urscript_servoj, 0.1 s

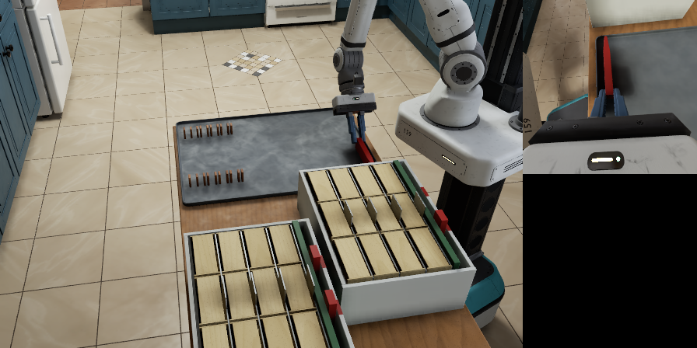R joints 44 26 146 61 46 -170, 335 -68 31, 26 63 -73, 93 -38 1, 13. Torso joints 504. Base. Camera 1212 848 876, -41 -67 -62, -85 53 0
servoj([0.7649, 0.4601, 2.5410, 1.0714, 0.8112, -2.9680])
rq_move(225)
set_torso([0.504])
set_base([0.000, 0.000, 0.0000])

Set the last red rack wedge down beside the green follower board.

servoj([0.7468, 0.3872, 2.5512, 1.0258, 0.8025, -2.8849])
rq_move(237)
set_base([0.000, 0.000, 0.0001])
